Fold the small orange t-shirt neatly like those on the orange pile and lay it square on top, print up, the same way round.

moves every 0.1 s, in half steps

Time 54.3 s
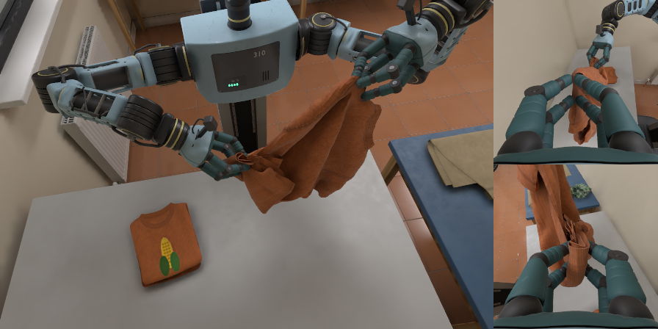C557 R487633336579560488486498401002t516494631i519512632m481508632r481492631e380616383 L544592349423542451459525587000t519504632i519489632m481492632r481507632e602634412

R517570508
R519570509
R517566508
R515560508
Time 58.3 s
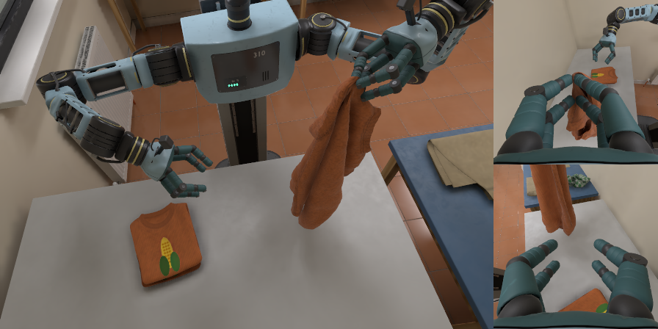C557 R463644335579560488486498401050t519467631i519533631m481534631r481466631e368630397 L544592349423542451459525587000t519504632i519489632m481492632r481507632e602634412

hold
L499500504497502495500
L500500502493504491500
L498498502488508484500
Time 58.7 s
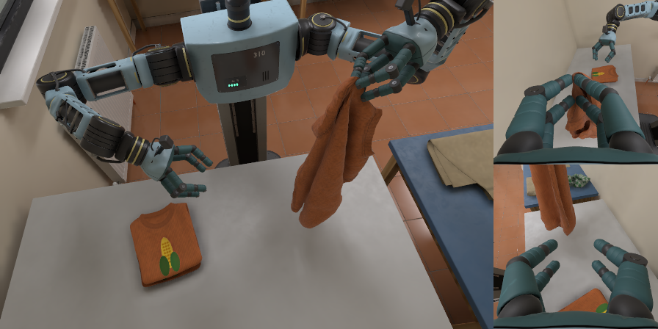C557 R463644335579560488486498401050t519467631i519533631m481534631r481466631e368629397 L544592349424543452460528587000t519504632i519489632m481492632r481507632e602634412

L496498501483512479500
L496498501477514475500
L496498501474516470500
L494498503470518468500
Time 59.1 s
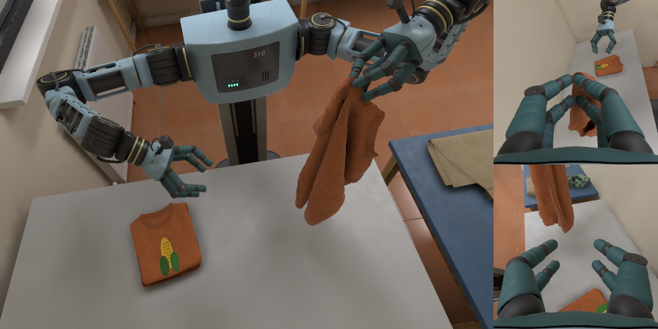C557 R463644335579560488486498401050t519467631i519533631m481534631r481466631e368629397 L543592348426547452470541586000t519504632i519489632m481492632r481507632e600632410

L494498503470520466500
L494498503469520465500
L494498503470520466500
L494498501470520466500
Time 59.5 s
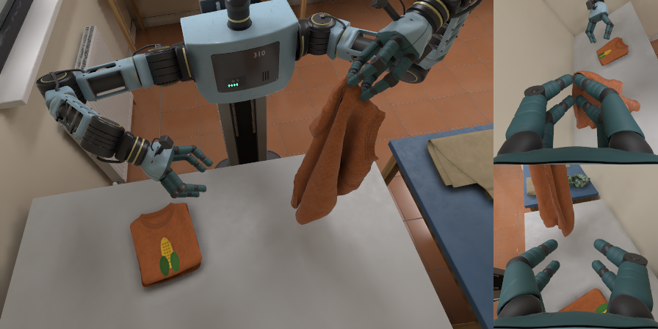C557 R463644335579560488486498401050t519467631i519533631m481534631r481466631e368629397 L542592348430553452489559580000t519504632i519489632m481492632r481507632e599629408

L494498501470520466500
L494496503469520465500
L494498503469518465500e496484499
L494498503470518468500
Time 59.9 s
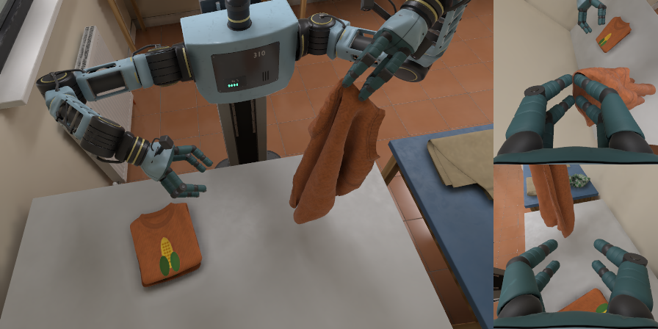C557 R463644335579560488486498401050t519467631i519533631m481534631r481466631e368630397 L541592348436558449513573567000t519504632i519489632m481492632r481507632e597627407

L495498503470518468500
L495498503470520466500
L494498503470520466500
L494498501470520466500
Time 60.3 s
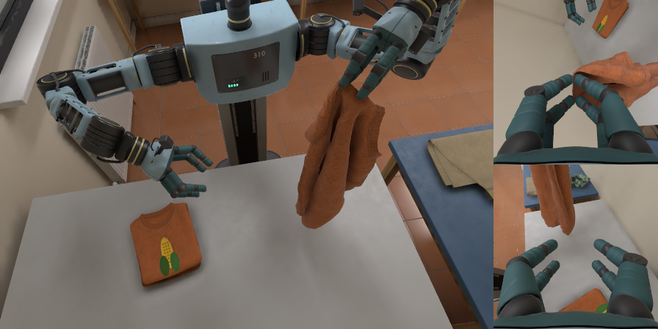C557 R463644335579560488486498401050t519467631i519533631m481534631r481466631e368630397 L540592348442561446533578552000t519504632i519489632m481492632r481507632e597625407

L494498501469520465500
L494498503469520465500
L494498503469520465500
L495498503470518466500
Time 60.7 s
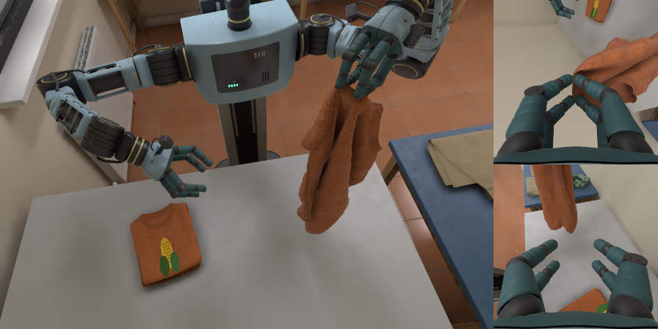C557 R463644335579560488486498401050t519467631i519533631m481534631r481466631e368630397 L539592348446562442551578536000t519504632i519489632m481492632r481507632e596624407

L495500503470520466500
L495500503472520466500
L494500503474522466500
L494498503479524465500
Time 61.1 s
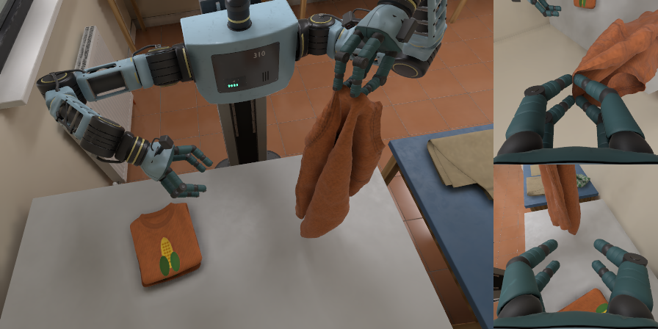C557 R463644335579560488486498401050t519467631i519533631m481534631r481466631e368630397 L539592348452562438570569516000t519504632i519489632m481492632r481507632e596623407

L494498501481526463500
L496498501483528461500
L496498501483528461500
L496498501485526462500
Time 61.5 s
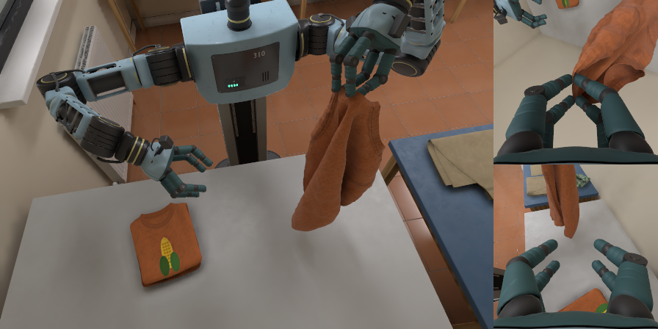C557 R463644335579560488486498401050t519467631i519533631m481534631r481466631e368630397 L538592347456566439584554498000t519504632i519489632m481492632r481507632e594621405

L494498503485526462500
L494498503485526462500
L494498503485528462500e495476503
L495498503485528462500e501472510
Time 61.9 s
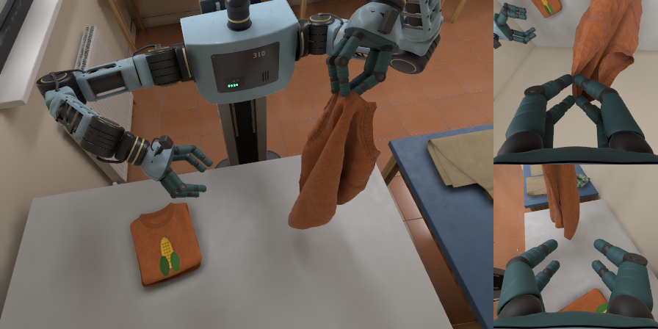C557 R463644335579560488486498401050t519467631i519533631m481534631r481466631e368630397 L537592347462570440592534481000t519504632i519489632m481492632r481507632e592618405

L495498503485528462500
L495498503485528462500
L496498501485526462500
L496498501485526462500e495482505
